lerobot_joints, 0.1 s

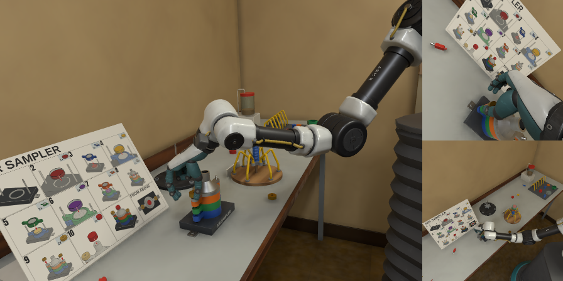R joints 34 6 72 -16 -75 36, 603 -340 112, 0 0 -100, 79 -62 0, 36, tips 15 19 125, 24 70 126, 7 70 126, -10 41 65, -22 39 59. Torso joints 401. Base. Camera 796 371 461, -35 -90 -28, -92 38 -7
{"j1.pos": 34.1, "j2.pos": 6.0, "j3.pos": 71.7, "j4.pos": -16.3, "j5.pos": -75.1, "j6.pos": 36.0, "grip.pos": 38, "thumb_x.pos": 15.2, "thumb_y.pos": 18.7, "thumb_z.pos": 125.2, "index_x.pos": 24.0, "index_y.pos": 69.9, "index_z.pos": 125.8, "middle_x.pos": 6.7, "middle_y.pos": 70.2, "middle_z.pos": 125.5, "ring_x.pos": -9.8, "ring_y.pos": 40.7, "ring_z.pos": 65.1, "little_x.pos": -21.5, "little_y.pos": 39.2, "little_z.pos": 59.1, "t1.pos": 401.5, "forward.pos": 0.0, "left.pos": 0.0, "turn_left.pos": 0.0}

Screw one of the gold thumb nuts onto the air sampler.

{"j1.pos": 36.2, "j2.pos": 7.9, "j3.pos": 67.8, "j4.pos": -14.6, "j5.pos": -73.0, "j6.pos": 35.6, "grip.pos": 31, "thumb_x.pos": 15.3, "thumb_y.pos": 26.2, "thumb_z.pos": 124.2, "index_x.pos": 24.0, "index_y.pos": 70.0, "index_z.pos": 125.8, "middle_x.pos": 6.6, "middle_y.pos": 69.8, "middle_z.pos": 125.5, "ring_x.pos": -9.9, "ring_y.pos": 40.5, "ring_z.pos": 65.2, "little_x.pos": -21.4, "little_y.pos": 39.1, "little_z.pos": 59.3, "t1.pos": 401.5, "forward.pos": -0.1, "left.pos": 0.3, "turn_left.pos": 0.0}
